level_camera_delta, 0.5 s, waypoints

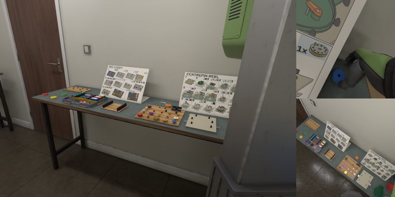R 742 404 1022, 0 100 0, 64 0 77, 59, tips 15 10 125, 24 84 126, 6 83 125, -10 40 66. Base. Camera 455, 1 32 95, 100 -3 0

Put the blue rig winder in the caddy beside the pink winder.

R495536499501494500499t500499500i500500500m500500500r500500500
